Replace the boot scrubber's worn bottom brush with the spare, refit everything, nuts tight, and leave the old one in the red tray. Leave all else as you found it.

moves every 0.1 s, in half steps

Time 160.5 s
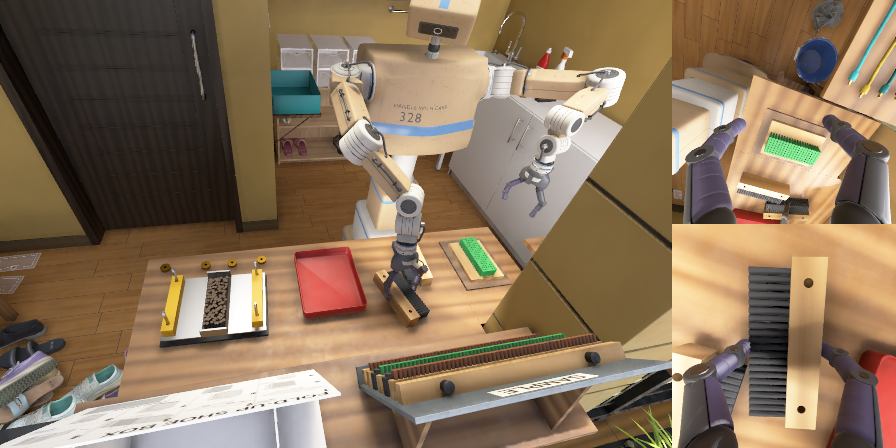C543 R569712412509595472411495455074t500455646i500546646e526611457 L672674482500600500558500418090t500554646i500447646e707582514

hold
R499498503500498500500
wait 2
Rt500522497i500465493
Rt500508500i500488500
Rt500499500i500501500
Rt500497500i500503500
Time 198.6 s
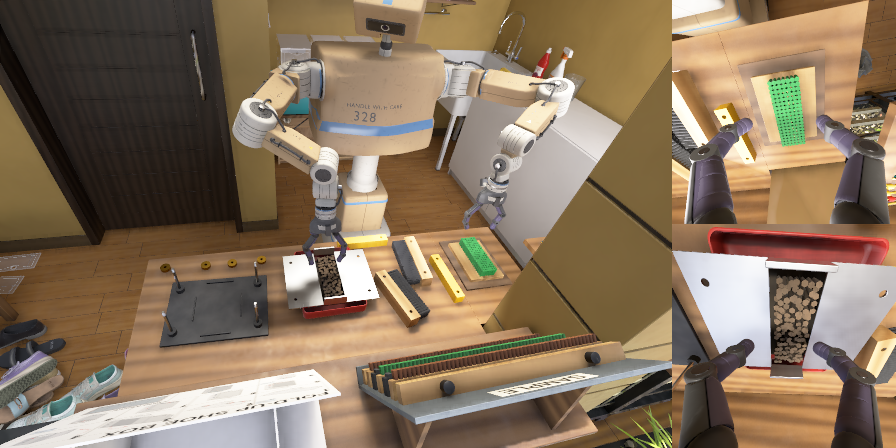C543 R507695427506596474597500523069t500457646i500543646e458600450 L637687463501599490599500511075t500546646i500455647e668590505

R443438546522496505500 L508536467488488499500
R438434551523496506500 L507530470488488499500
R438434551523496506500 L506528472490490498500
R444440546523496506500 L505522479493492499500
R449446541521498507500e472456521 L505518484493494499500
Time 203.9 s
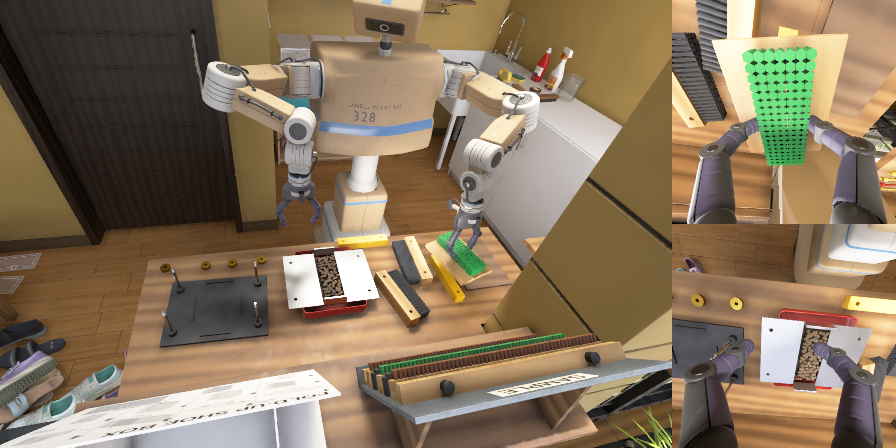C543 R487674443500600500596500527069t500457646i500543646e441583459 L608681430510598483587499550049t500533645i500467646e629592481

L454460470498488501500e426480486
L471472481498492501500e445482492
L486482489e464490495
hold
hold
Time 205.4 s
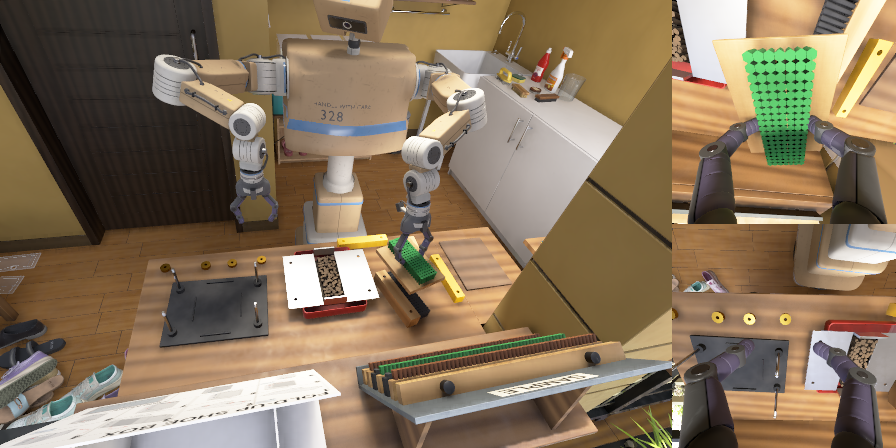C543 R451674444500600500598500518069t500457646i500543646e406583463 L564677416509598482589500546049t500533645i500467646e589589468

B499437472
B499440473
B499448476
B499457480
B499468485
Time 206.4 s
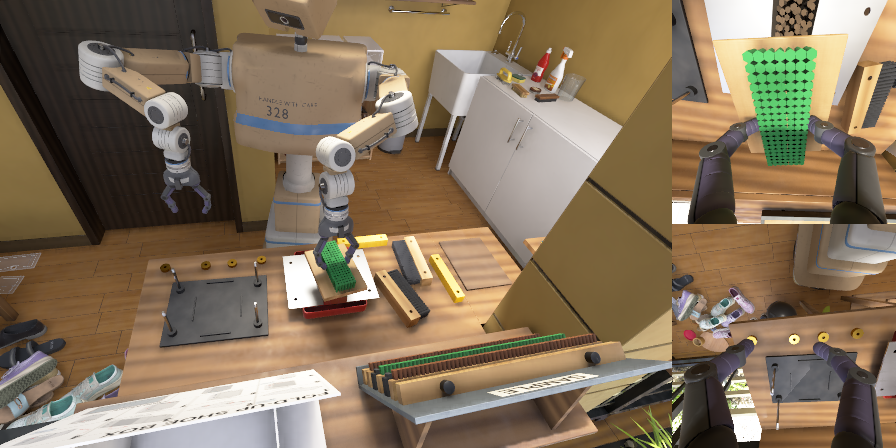C543 R403673448499600500600501506069t500457646i500543646e360583473 L513677407507598481593501536049t500533645i500467646e542589456

B510454478
B511446473
B513441470
B514438469
B513438470
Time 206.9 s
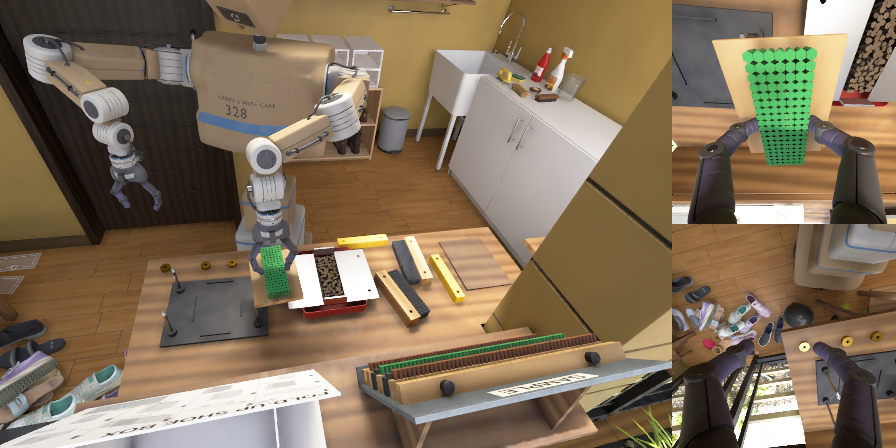C543 R365674450500600500600500496069t500457646i500543646e326583480 L469677398505598481596500527049t500533645i500467646e505589444

B512442472
B511448475
B509459479
B506470485
B503484492
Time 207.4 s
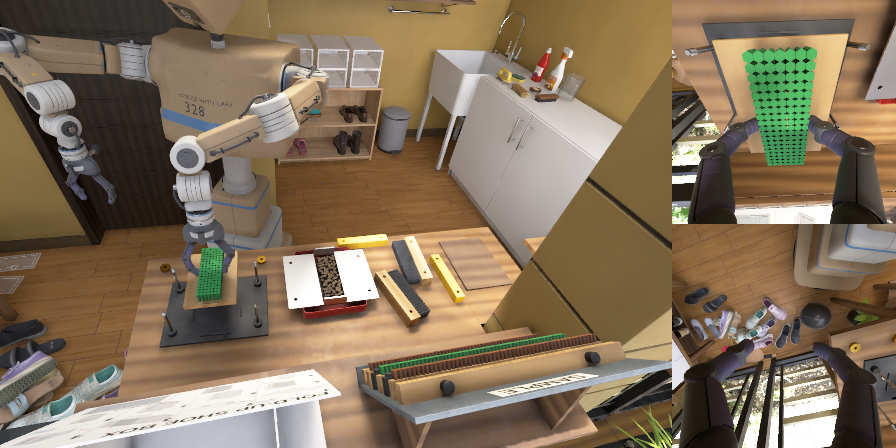C543 R333674455500600500599500488069t500457646i500543646e298582487 L433676394504598480598500518049t500533645i500467646e473589437

hold
hold
hold
hold
hold
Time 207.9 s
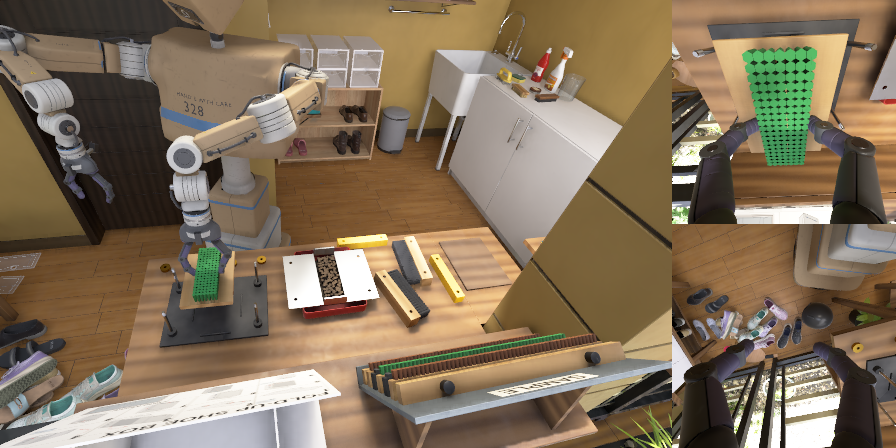C543 R332674456500600500599500488069t500457646i500543646e296583488 L432677394503598480598500518049t500533645i500467646e471589437

hold
hold
hold
L504516503
L504538503
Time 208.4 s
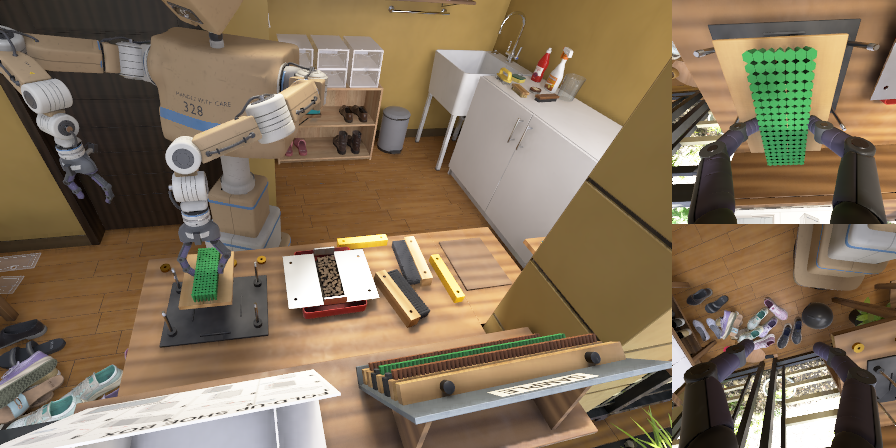C543 R332674456500600500599500488069t500457646i500543646e296583488 L432678394504598480598500518049t500533645i500467646e471590437

R501498502 L504562503
L505578502
L505584502
L507578501
L505556502
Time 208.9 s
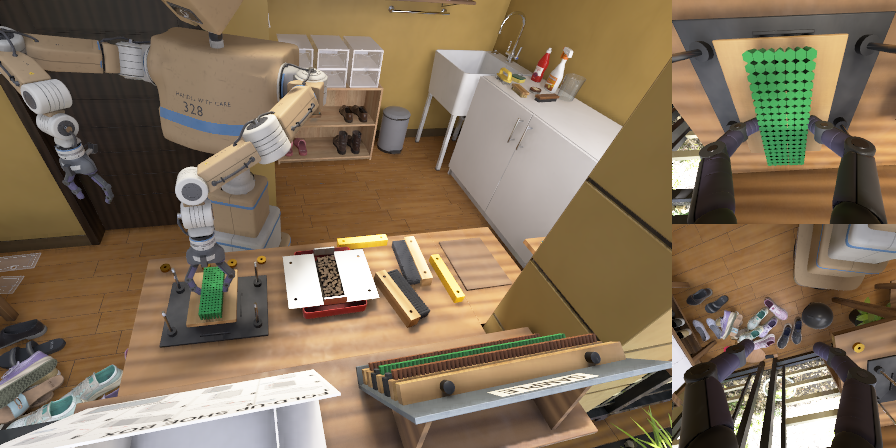C543 R332674456500600500599500488069t500457646i500543646e296583488 L432698394504598480598500518049t500533645i500467646e468604437

L504536503
L502516504
hold
hold
hold
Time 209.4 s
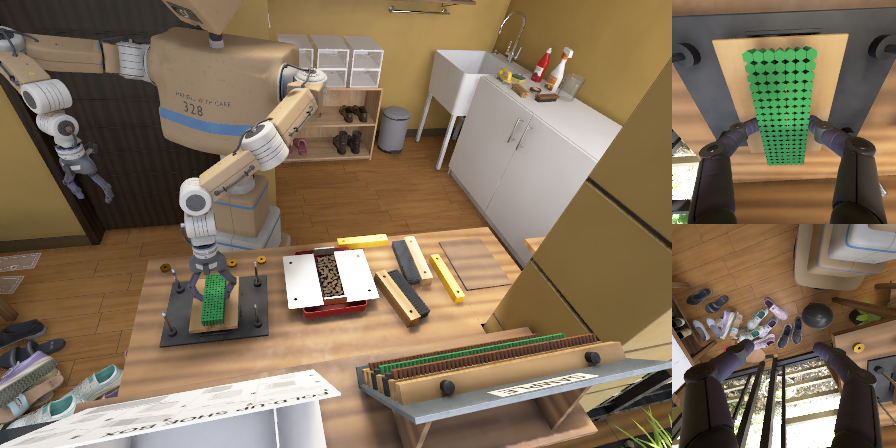C543 R332674456500600500599500488069t500457646i500543646e296583488 L432704394504598480598500518049t500533645i500467646e467608438

hold
L506502504500502500500
L509508504
L507510505
L504508504
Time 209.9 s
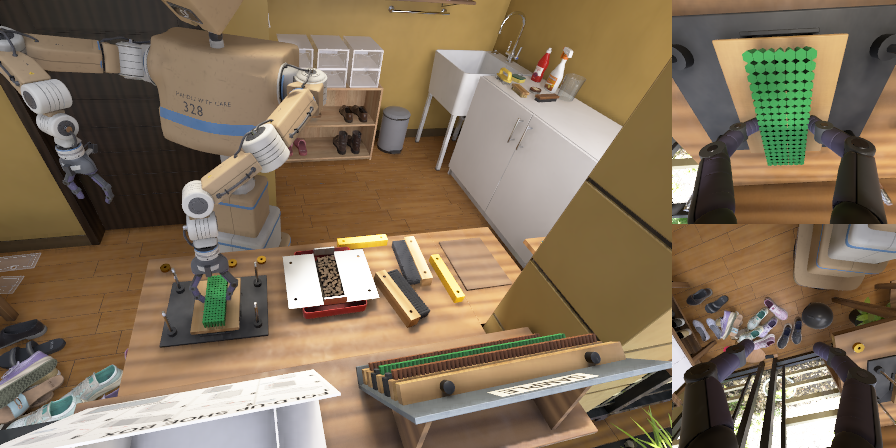C543 R332674456500600500599500488069t500457646i500543646e296583488 L433707394504598480599500517049t500533645i500467646e467610438

L502506504
L504504503
L504502503
hold
hold
hold
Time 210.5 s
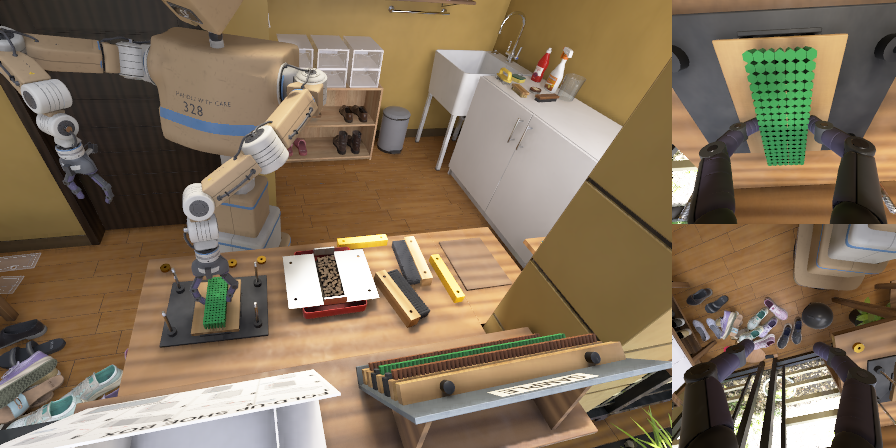C543 R332674456500600500599500488069t500457646i500543646e296583488 L433708394504598480599500517050t500533646i500467646e467611439

Lt500483496i500526493
Lt500501500i500501500
Lt500502500i500498500
Lt500503500i500496500
Lt500508500i500491500
Lt500509500i500491500
Lt500506500i500495500
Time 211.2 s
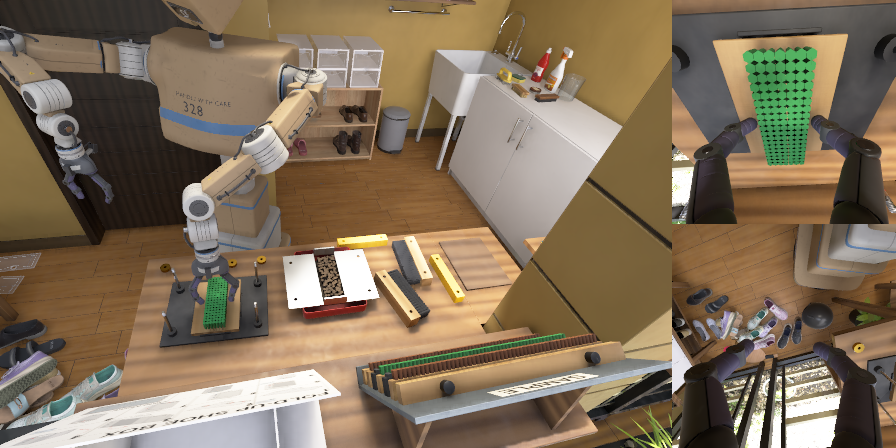C543 R332674456500600500599500488069t500457646i500543646e296583488 L433708394504598480599500517067t500542646i500459647e467611439

Lt500502500
L504492503
L504482503
L504470503
L504460504
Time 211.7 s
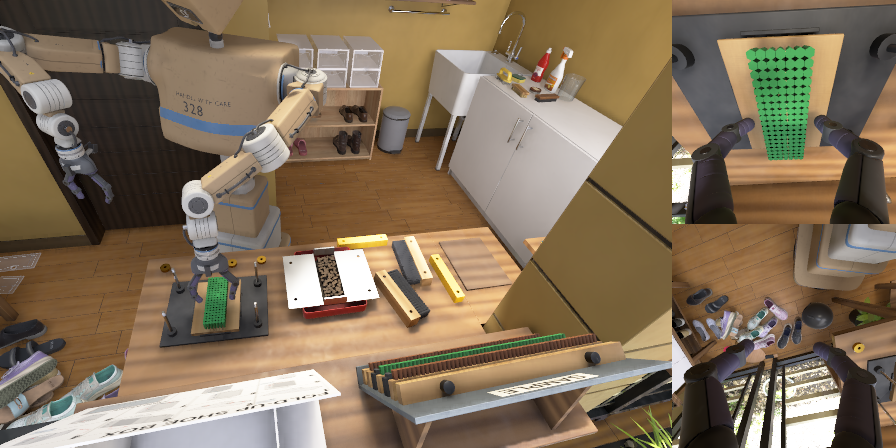C543 R332674456500600500599500488069t500457646i500543646e296583488 L433705394504598480599500517070t500544646i500457646e468609438

L503466505
L504480503
hold
hold
Li500499500
Lt500509501i500491501
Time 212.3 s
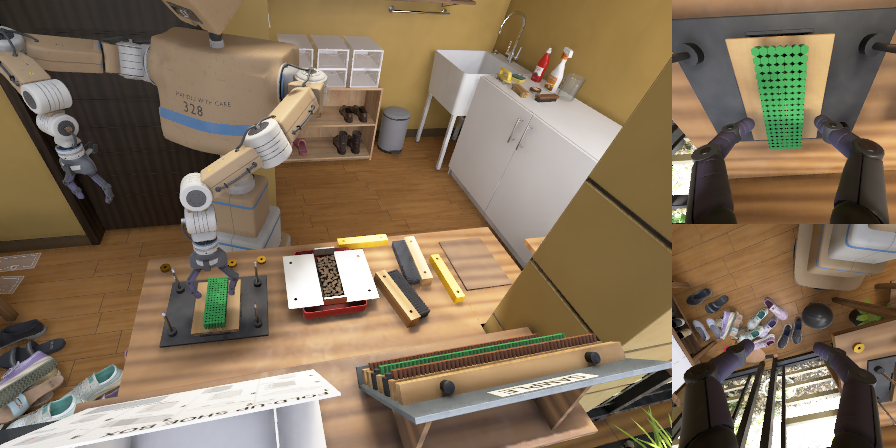C543 R332674456500600500599500488069t500457646i500543646e296583488 L433701394504598480599500517071t500544646i500457647e469606437

L502496504t500529498i500471498
Lt500546488i500453489
Lt500543482i500452481
Lt500528483
Lt500512491
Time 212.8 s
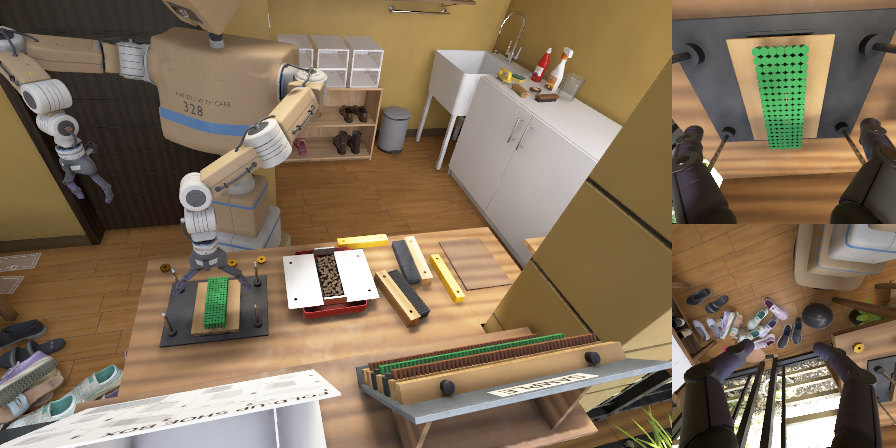C543 R332674456500600500599500488069t500457646i500543646e296583488 L433700394504598480599500517126t500593634i500401631e469606437

Lt500509493
Lt500507493
hold
L504492503t500495504i500507504
L507468505498502501500t500488510i500513509e511474495
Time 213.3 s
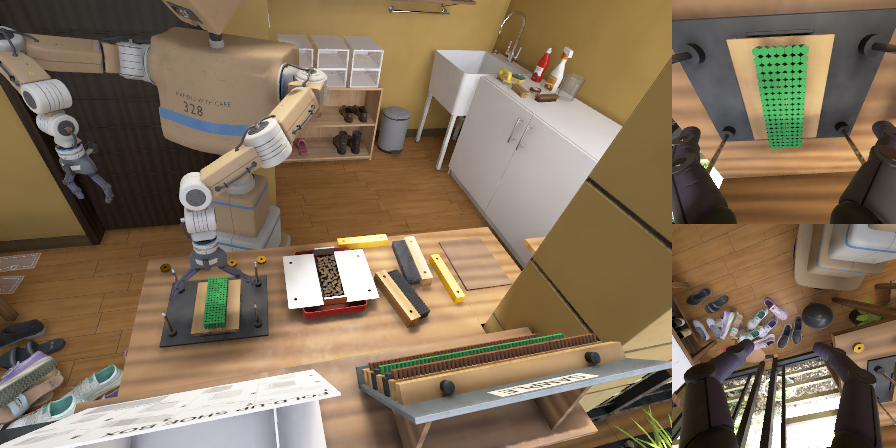C543 R332674456500600500599500488069t500457646i500543646e296583488 L433698395503598480599500517126t500596631i500405634e470604437

L515444508500508500500i500513509e524454490
L541438515500520500500t500488509i500511507
L567450522500534500500t500495503i500508505
L593468530502548499500t500496503
L608488538502558499500t500497503i500503502
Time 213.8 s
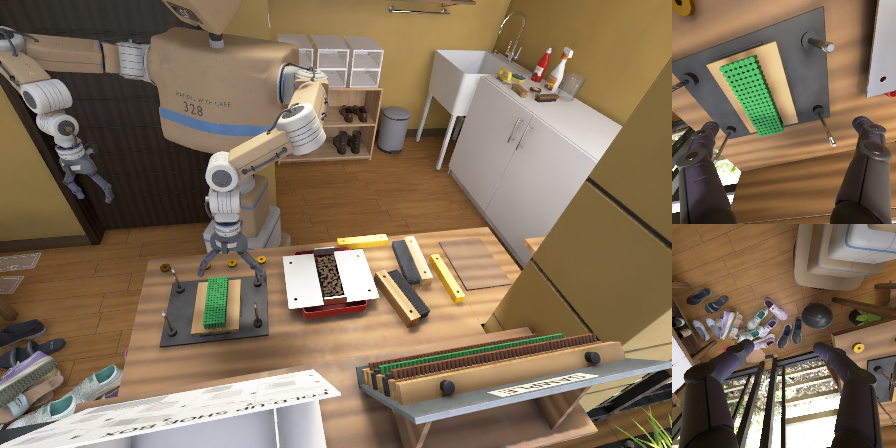C543 R332674456500600500599500488069t500457646i500543646e296583488 L448688400498598479599500488126t500585639i500417641e489593434

L614496541503562501500t500497502e632476515
L612496540503560501500i500505503
L609498540502560499500i500501500
L612498540502562499500e620510548
L609498540502560499500t500500501i500498499e616524558
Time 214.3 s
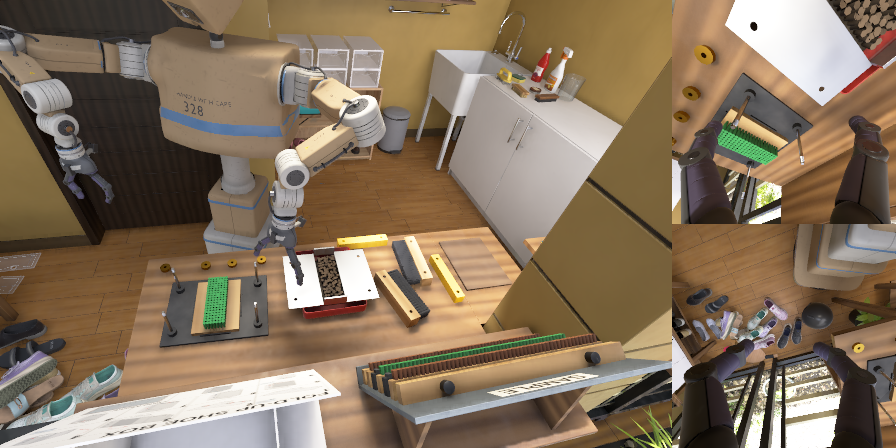C543 R332674456500600500599500488069t500457646i500543646e296583488 L477687410487598484577500436126t500583641i500419642e524590442

L614498540502562499500e605520566
L611498539502562499500e588516568
L606496539500560500500e572518569
L600496535500556500500
L589500531499550498500
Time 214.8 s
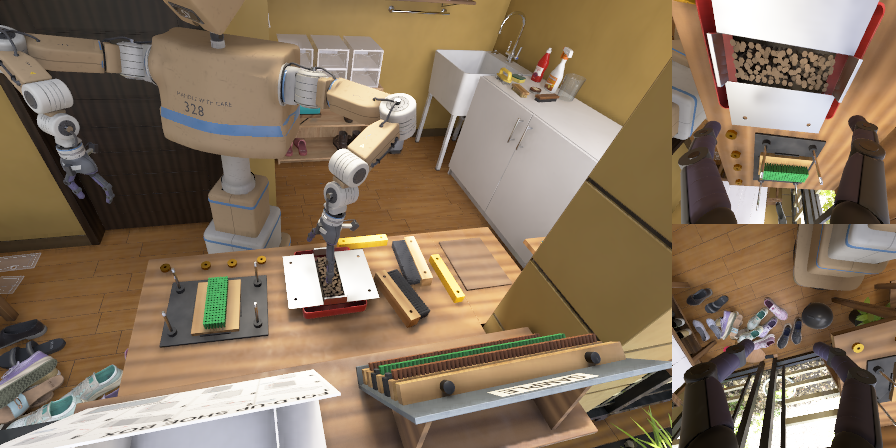C543 R333674456500600500599500488069t500457646i500543646e296583488 L506687420480598493534500406126t500583642i500418642e548594462

L561518523499536498500
L531536513501520497500
L512538505
L501530502
L496516502
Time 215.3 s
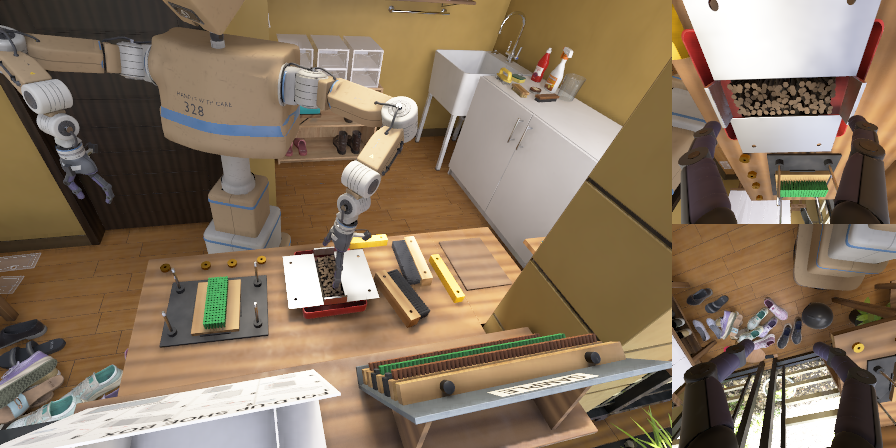C543 R333674455500600500599500488069t500457646i500543646e296583488 L512696422481598496521501402126t500583642i500418642e550598465

L499504503
hold
hold
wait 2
L496496502
hold
